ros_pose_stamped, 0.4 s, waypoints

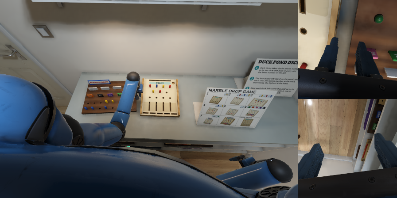R 236 -438 127, 0 0 -100, 82 58 0, 94. L 531 251 96, 9 2 -100, -30 95 -1, 34. Base. Camera 94 20 876, 48 15 -87, 30 -95 0
right_pose: {position: {x: 0.2356, y: -0.4381, z: 0.1268}, orientation: {x: -0.460, y: -0.888, z: -0.002, w: 0.001}}
right_gripper: {position: 0.0940}
left_pose: {position: {x: 0.5307, y: 0.2508, z: 0.0955}, orientation: {x: -0.151, y: 0.988, z: 0.003, w: 0.046}}
left_gripper: {position: 0.0344}
base: {forward: 0.0000, left: 0.0000, turn_left: 0.000}

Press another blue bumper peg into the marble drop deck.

right_pose: {position: {x: 0.2353, y: -0.4378, z: 0.1271}, orientation: {x: -0.460, y: -0.888, z: -0.001, w: 0.000}}
left_pose: {position: {x: 0.4464, y: 0.3737, z: 0.0840}, orientation: {x: -0.165, y: 0.983, z: 0.015, w: 0.077}}
base: {forward: 0.0002, left: 0.0000, turn_left: 0.000}
